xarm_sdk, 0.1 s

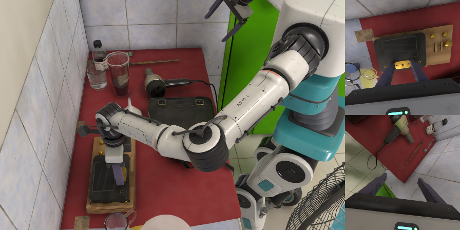R 458 -191 224, 50 4 -86, 84 -26 48, 112. L 408 520 74, 0 0 -100, 61 -80 0, 55. Base. Camera -67 960 982, 38 -59 -72, -84 -55 1
right.set_servo_cartesian([458.2, -191.2, 223.7, 151.2, -9.5, 78.2])
right.set_gripper_position(743)
left.set_servo_cartesian([408.5, 520.0, 73.7, 179.9, 0.1, 37.3])
left.set_gripper_position(366)
base.move(0.0, 0.0, 0.0)

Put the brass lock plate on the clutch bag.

left.set_servo_cartesian([408.5, 520.0, 72.7, 179.9, 0.2, 37.3])
left.set_gripper_position(301)
